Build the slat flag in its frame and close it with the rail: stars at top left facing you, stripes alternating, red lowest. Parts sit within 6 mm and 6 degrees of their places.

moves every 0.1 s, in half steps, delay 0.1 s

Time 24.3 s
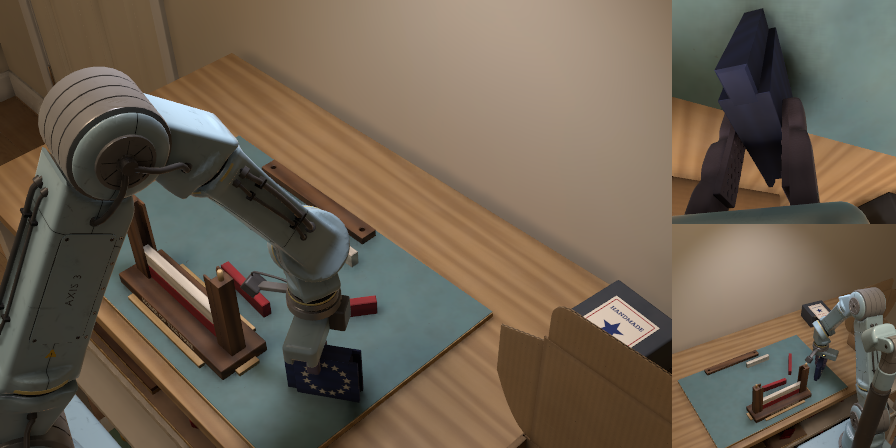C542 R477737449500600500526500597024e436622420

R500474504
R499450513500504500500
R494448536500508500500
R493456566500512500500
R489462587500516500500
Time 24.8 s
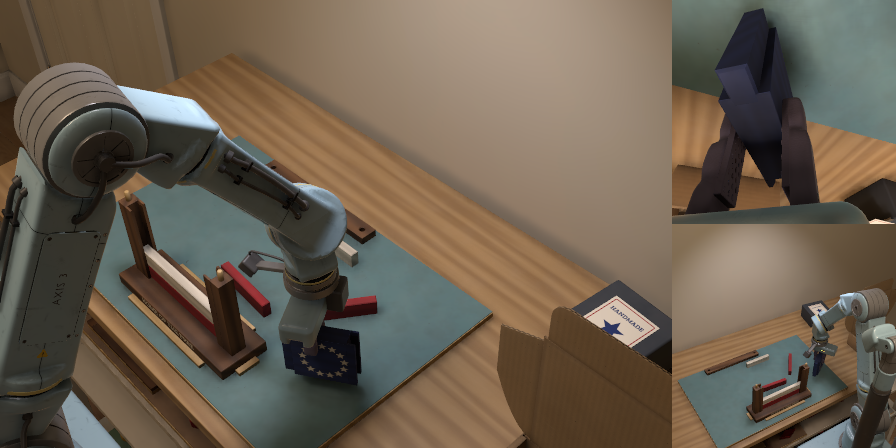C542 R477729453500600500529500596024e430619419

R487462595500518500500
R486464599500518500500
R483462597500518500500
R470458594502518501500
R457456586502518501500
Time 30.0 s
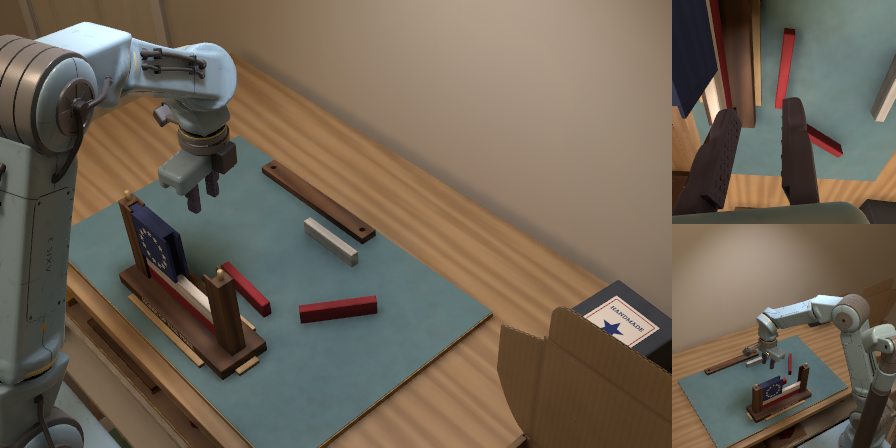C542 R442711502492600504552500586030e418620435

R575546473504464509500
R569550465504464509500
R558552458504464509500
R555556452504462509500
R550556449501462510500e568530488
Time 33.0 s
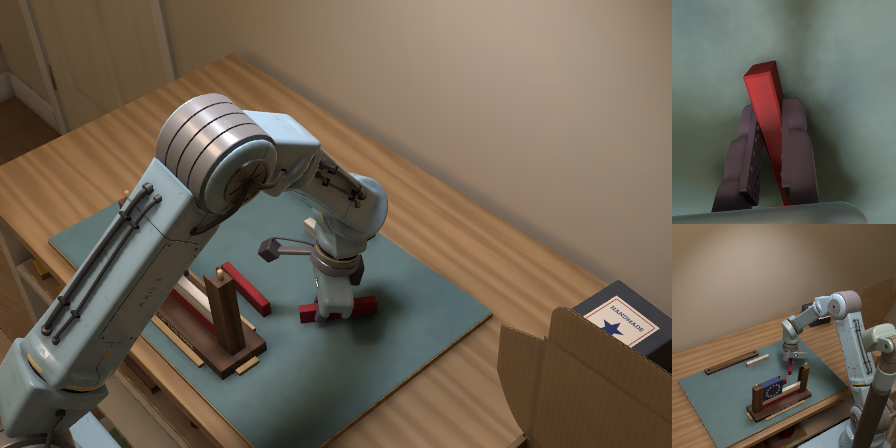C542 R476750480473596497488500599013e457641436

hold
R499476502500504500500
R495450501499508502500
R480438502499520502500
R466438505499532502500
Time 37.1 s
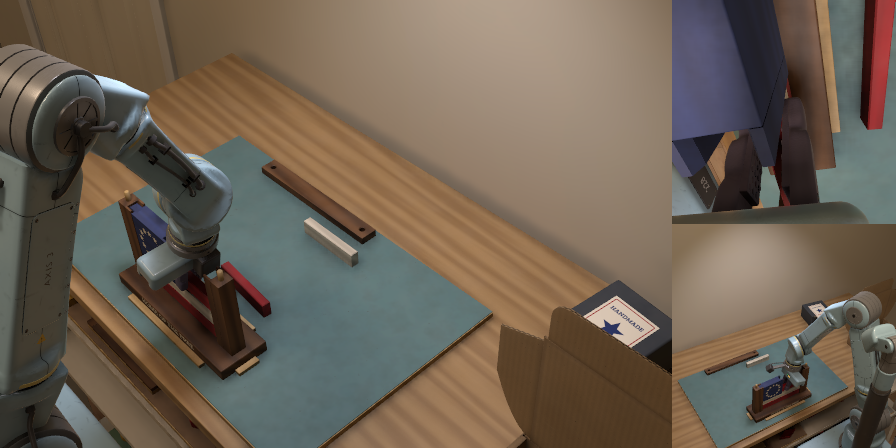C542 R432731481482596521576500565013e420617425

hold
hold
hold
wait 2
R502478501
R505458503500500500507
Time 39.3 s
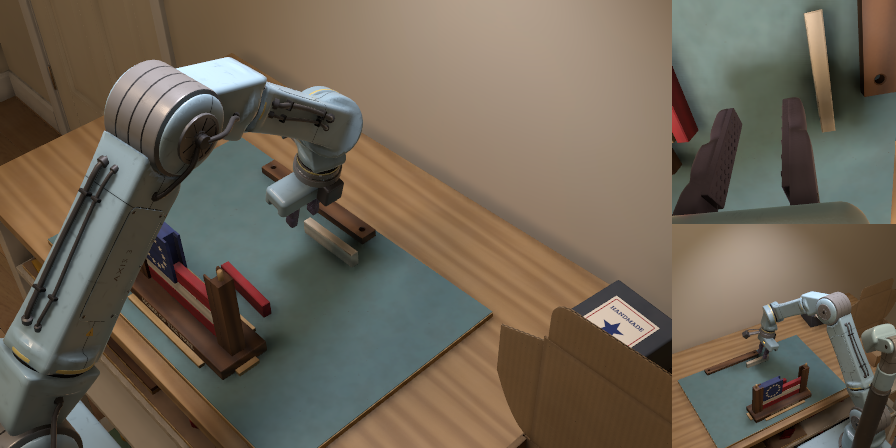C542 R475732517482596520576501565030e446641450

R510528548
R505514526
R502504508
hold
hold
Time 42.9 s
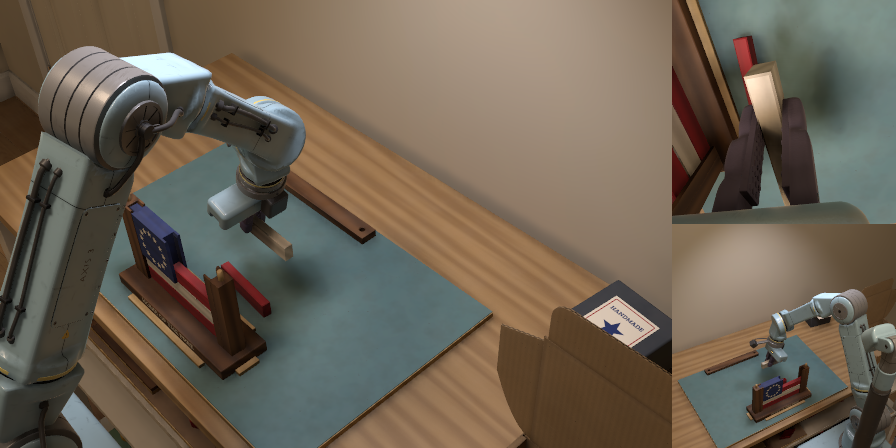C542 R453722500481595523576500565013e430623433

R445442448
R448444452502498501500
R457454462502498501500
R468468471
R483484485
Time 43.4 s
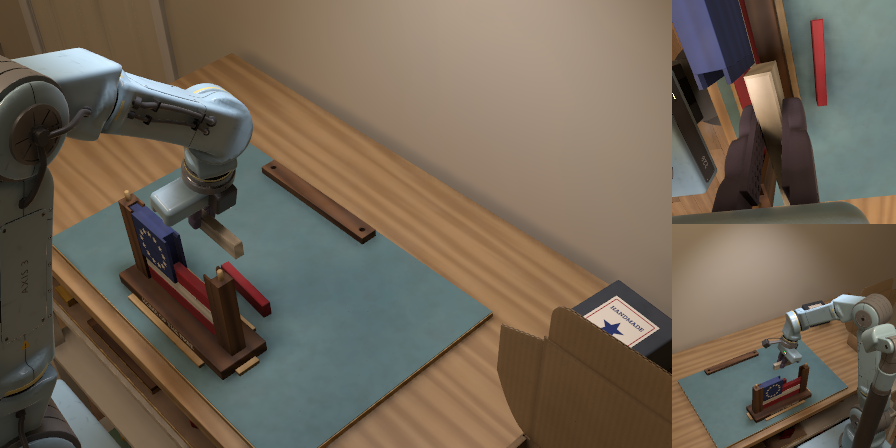C542 R438708487480595524576500565013e412614418

R494494494
hold
hold
R487506490
R476512481
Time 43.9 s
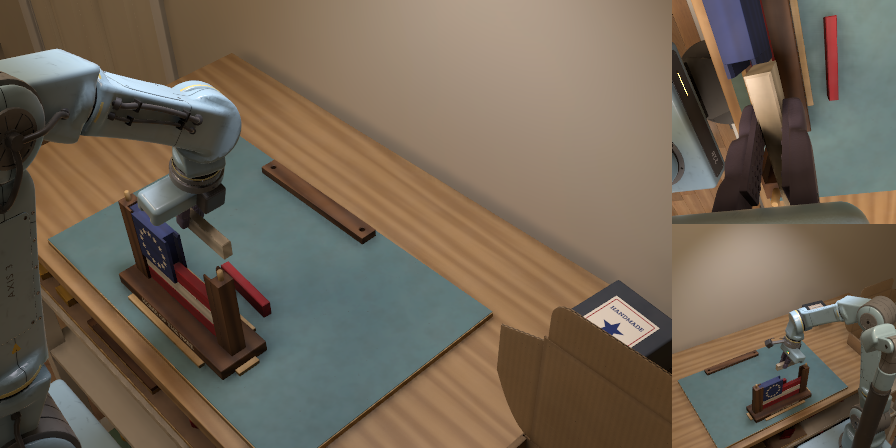C542 R436705485479595524576500566013e408612415

R476512481
R487514487
R495516492
R499518497
R501520498498500499500
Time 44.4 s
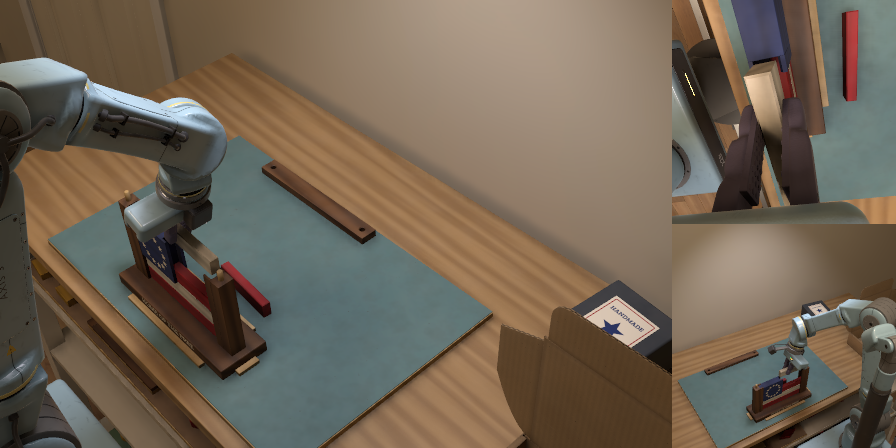C542 R432709481479595524575500566013e407612413

R501522498497500498500
R500532500495500497500
R499542502494500494500
R499544502
R500540500
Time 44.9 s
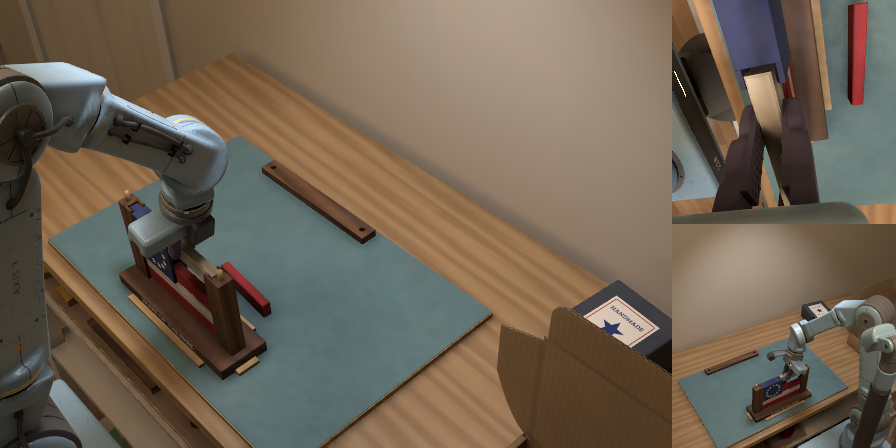C542 R432717481482596521575500566013e411613418

R501530498
R500520500
R500510500
R500504500
hold
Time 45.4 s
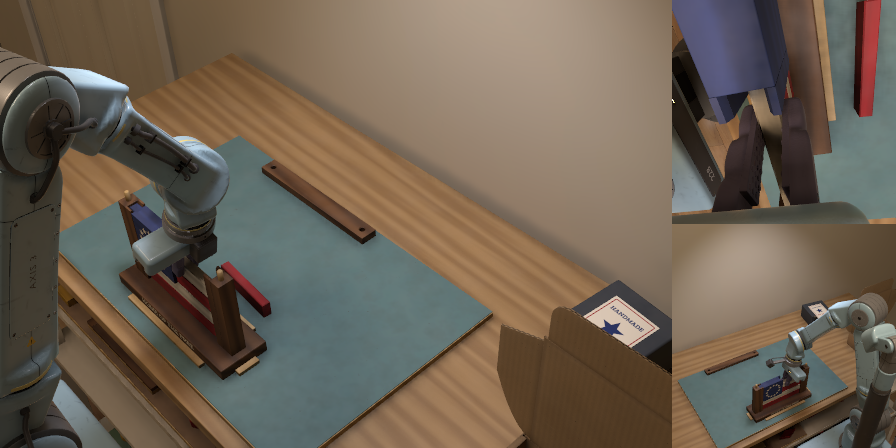C542 R432724481482596520575500566013e415615421

hold
R500502500500500500510
hold
R500500500
hold
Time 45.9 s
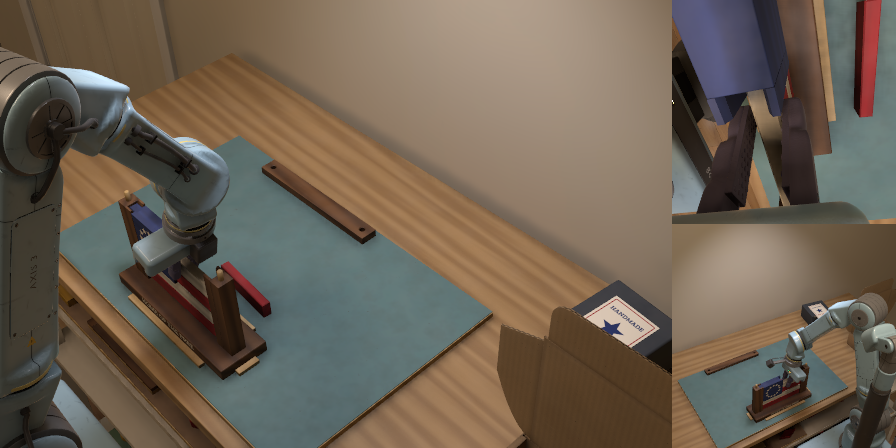C542 R432725481482596521576500566023e415615422

hold
hold
R502478501
R505458503500500500508
R517454503499502502500
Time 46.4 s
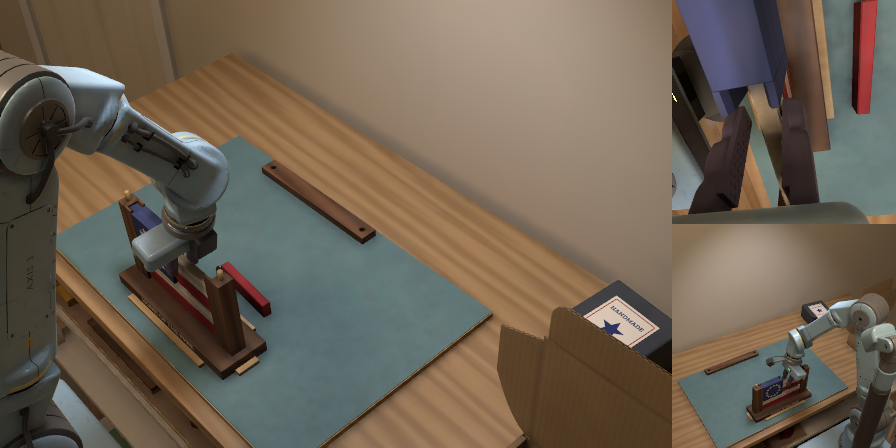C542 R432721481482596521576500566023e414615421

R531464503495502504500
R555478503494502506500
R570494505493502507500
R569514517492504509500
R554532531494504510500
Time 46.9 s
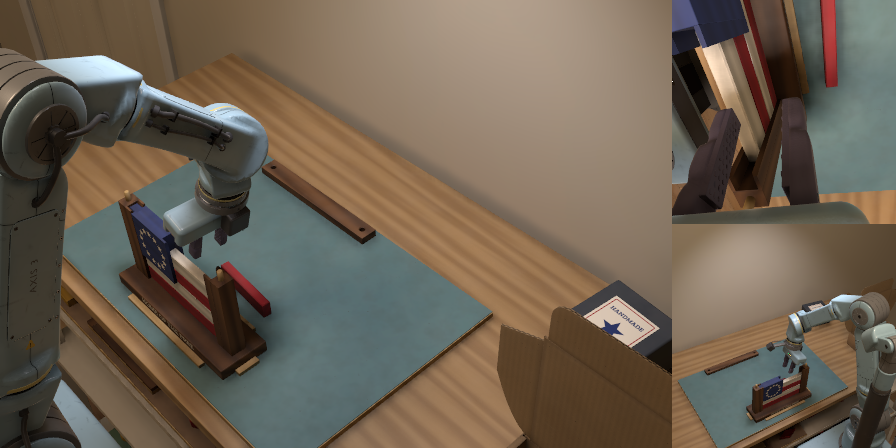C542 R445715482478596516577507564031e417615420

R532552548494504510500
R511566558492504509500
R495572562492504509500e559552569
R487568560492504509500
R486556550495502509500
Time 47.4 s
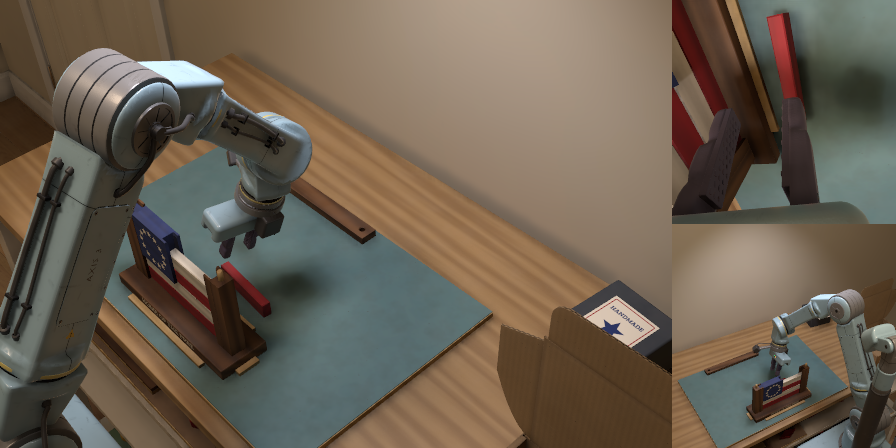C542 R449733498468594509578520559031e437629440

R486542538496502507500
R493524519
R499508506
R500500500500500500500
hold
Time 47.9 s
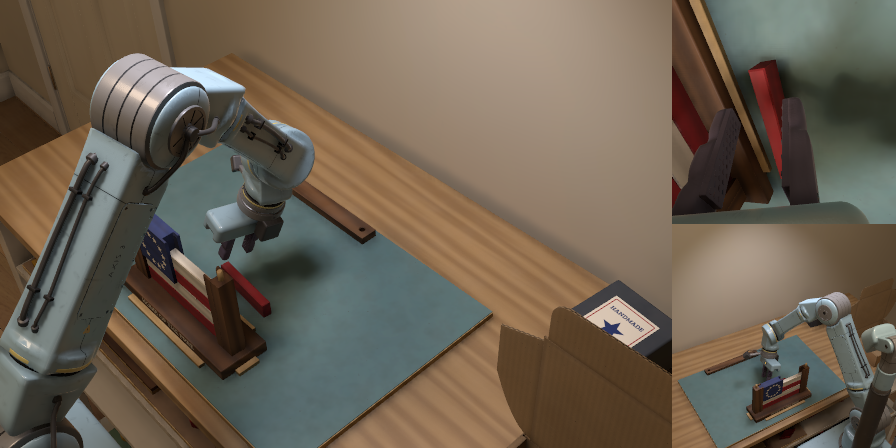C542 R448739503465593508578524558031e440634446

R499502497
R497512489
R496526484
R493538484
R492544486
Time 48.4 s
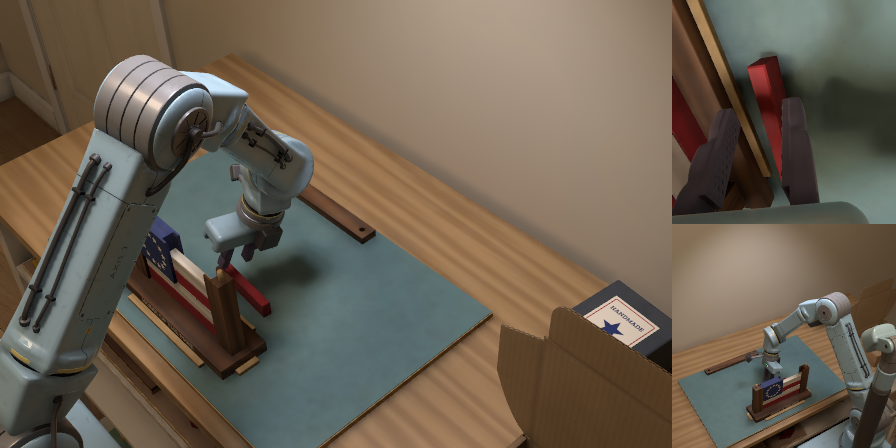C542 R447743501465593508578524558031e441635446

R494538491
R494528494500500500492
R493516496
R495504497
hold
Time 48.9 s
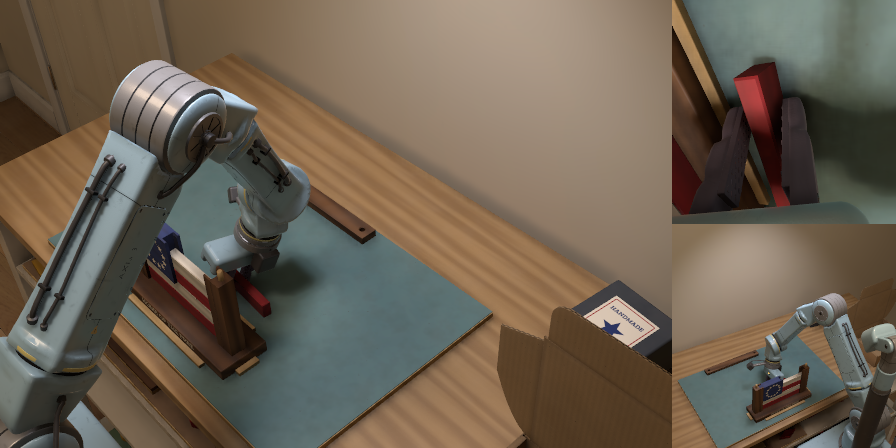C542 R445751499465593508578524558023e443638449

hold
R500498500500500500477
hold
hold
hold
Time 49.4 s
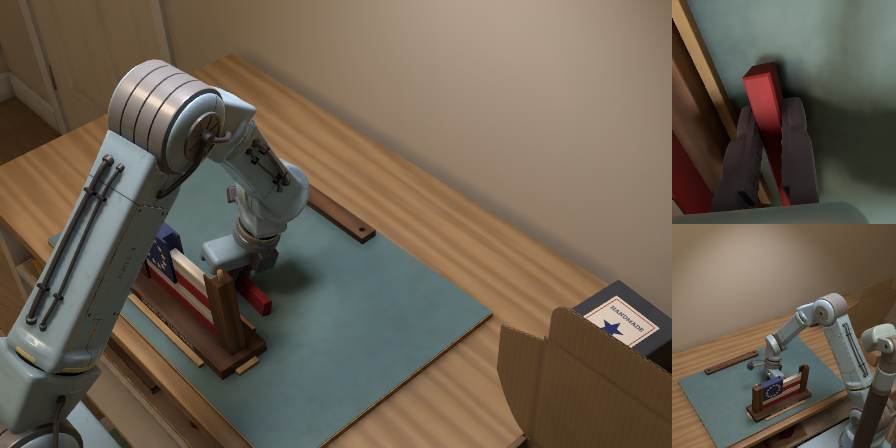C542 R445750499465593508578524558013e443638449

hold
hold
hold
R500494500
R500486500
R500480500
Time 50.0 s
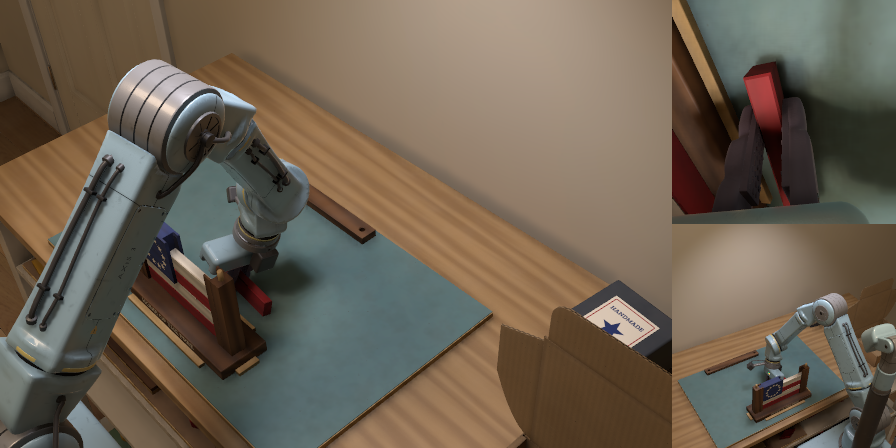C542 R445750499465593508578524558013e443638449

R500478500
R500486500
hold
hold
R500476500
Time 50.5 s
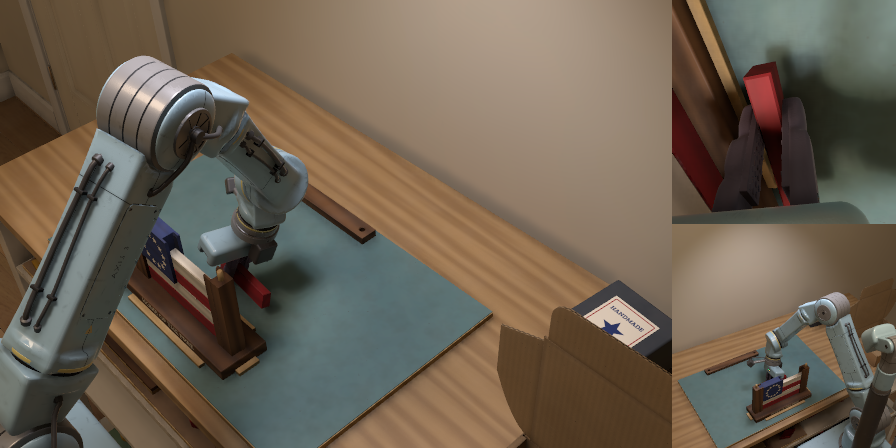C542 R445746499465593508578524558013e441635447

R500448500
R498422496501500498500
R495410492504498498500
R485406479510496492500
R477412465515494488500
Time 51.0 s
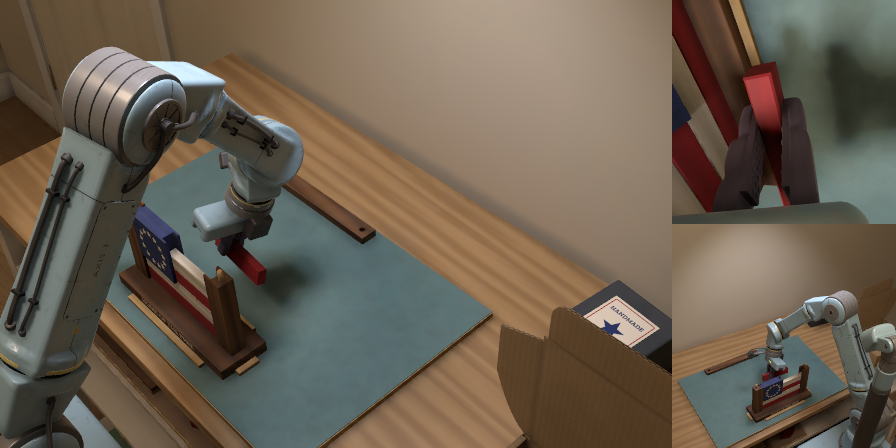C542 R444730498466594509578523559013e434627440

R471416456518494485500
R470424453518494485500
R473438460515494488500
R480454471510496492500
R491476485505498496500
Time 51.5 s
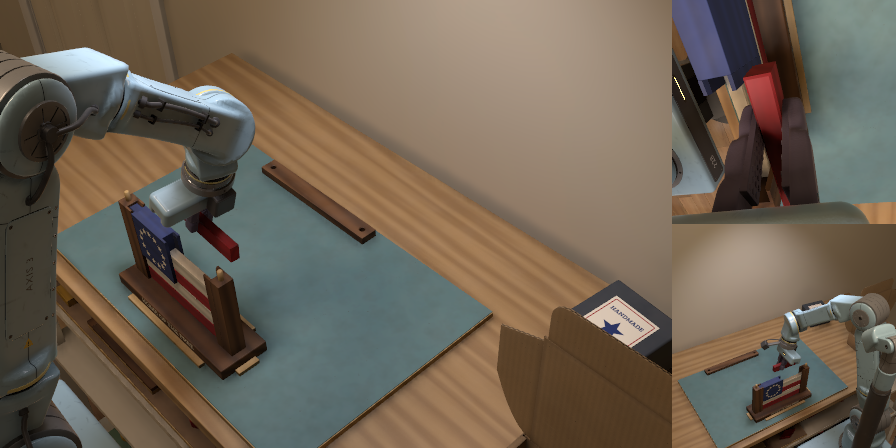C542 R437709487477595522576503565013e413614419

hold
hold
hold
R487504490502500501500
R478510479
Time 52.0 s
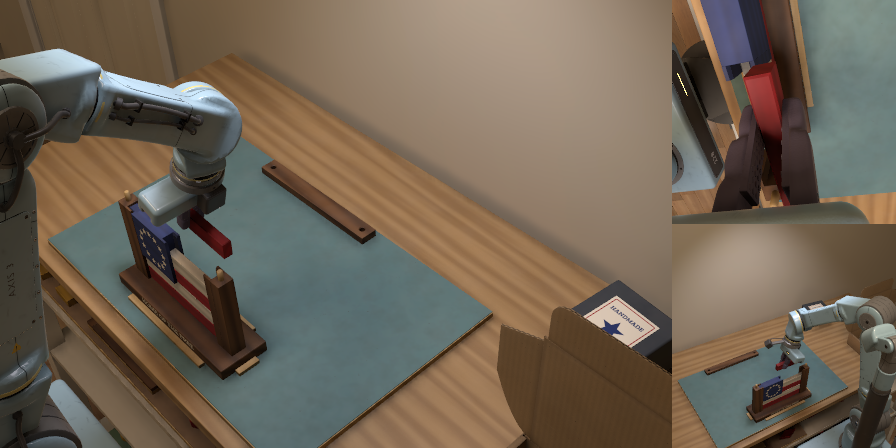C542 R436706485479595524575500566013e409613416

R478512479
R485516486
R493518493
R499516497
R503518499499500497500
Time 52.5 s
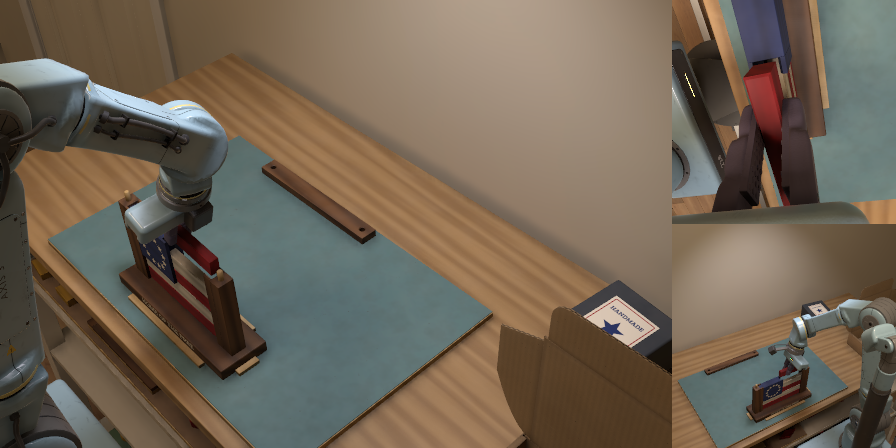C542 R431710481478594525575500566013e407612414

R501520498498500496500
R500524500496500495500
R502526501494500494500
R500524500
R500518500498500499500
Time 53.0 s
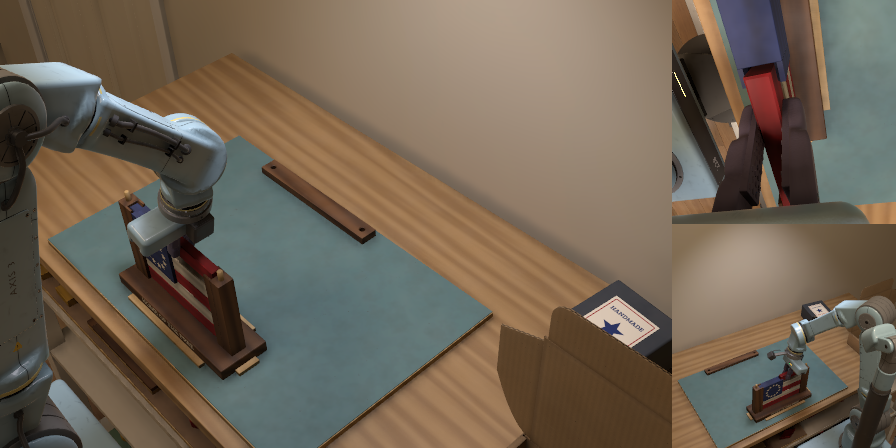C542 R432716481482596522575499566013e409613417

R500510500
hold
hold
R500500500500500500510
hold
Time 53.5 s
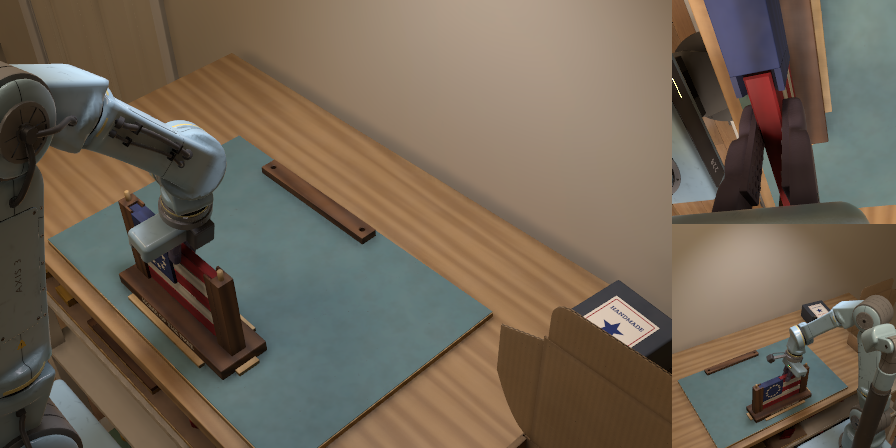C542 R432718481482596521575500566013e411613418

hold
hold
hold
hold
R503478502
R506454506500500500523
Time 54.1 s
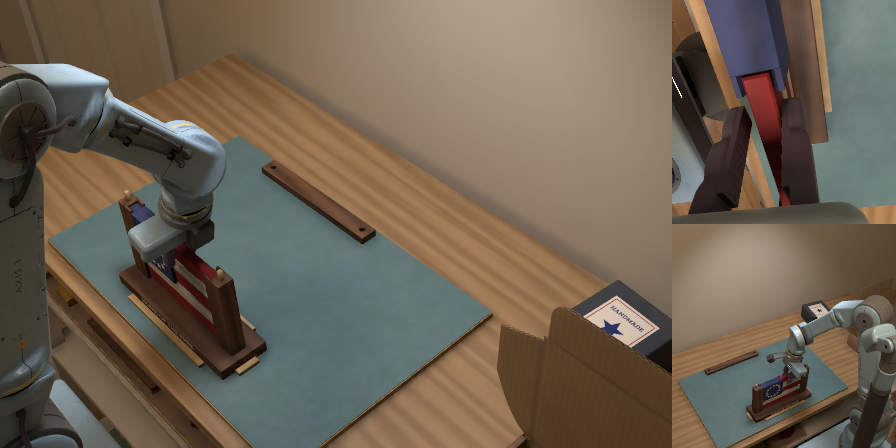C542 R432718481482596521575500566023e411613418

R513448510
R524458519497500498500
R541476537495500497500
R555496555494500494500
R564518565494500494500e568526558
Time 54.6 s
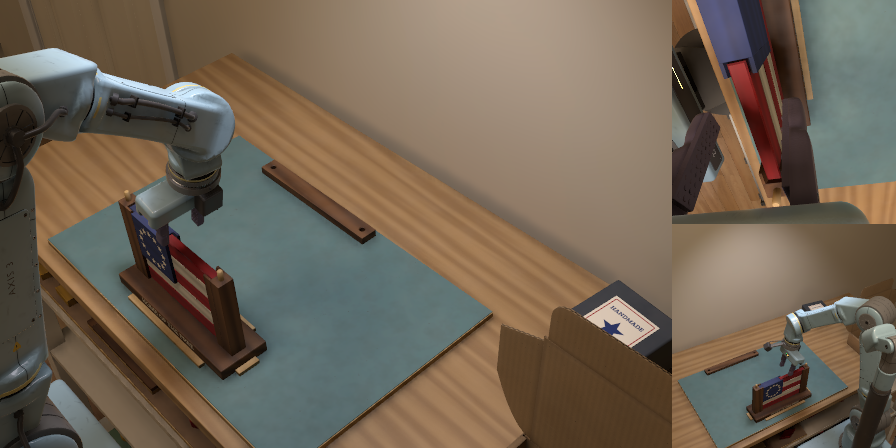C542 R437707486484597519575500566046e410613417

R563534569494500494500e573534565
R563540569493502493500e565542570
R562542571493500493500e557546575
R562542571494500494500e551550573
R563542569494500494500e547554573
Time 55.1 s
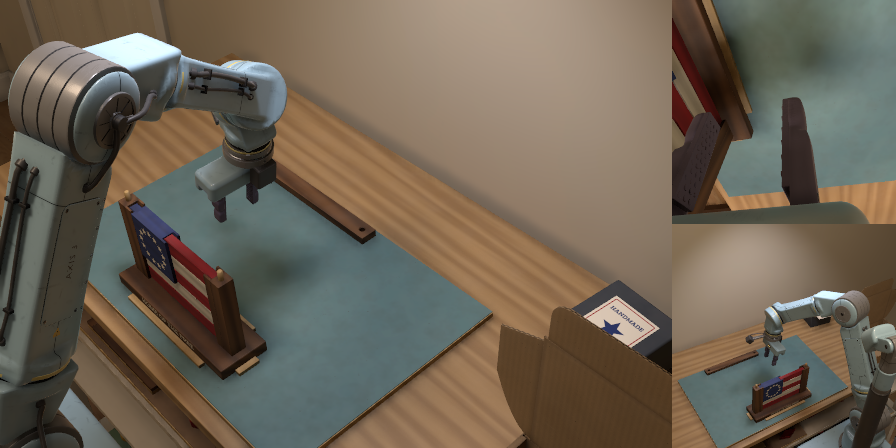C542 R455715504489599512575500566046e427623436

R563542569493500493500e542560573
R562542571494500491500e540564573
R562544571494500491500
R563542569493500493500
R562540568494500494500
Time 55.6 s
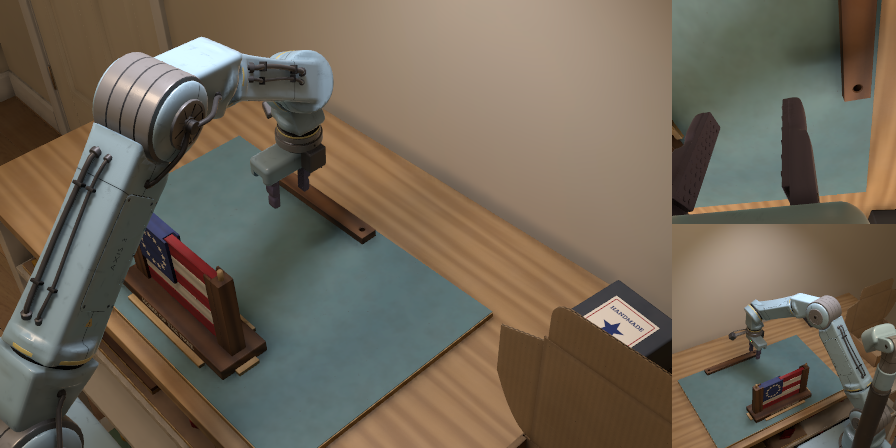C542 R472727523495600505576500566046e439640456

R556538565494500494500
R547534554496500495500
R536524541496500495500
R520512521
hold
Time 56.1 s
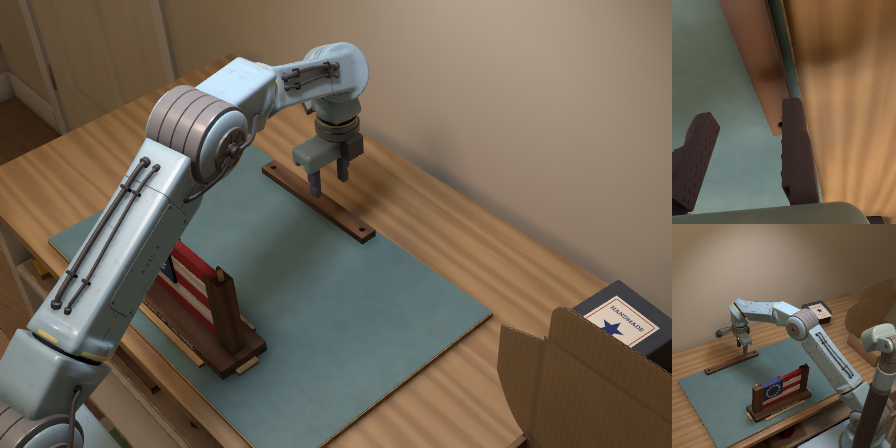C542 R486736539500600499576501565046e445662472

R500498500
hold
R499502502
R486516508
R473534514
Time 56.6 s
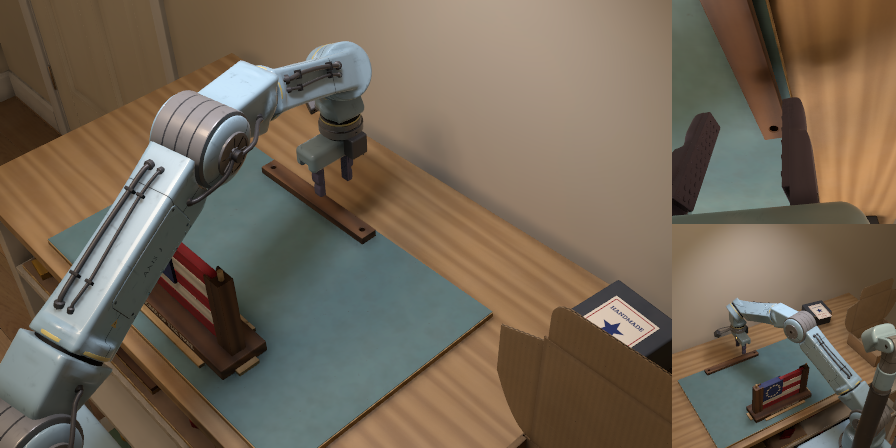C542 R486737540500600499576500565046e446663473

R472548516
R479554511
R490550505
R496538502500500500488
R498522496
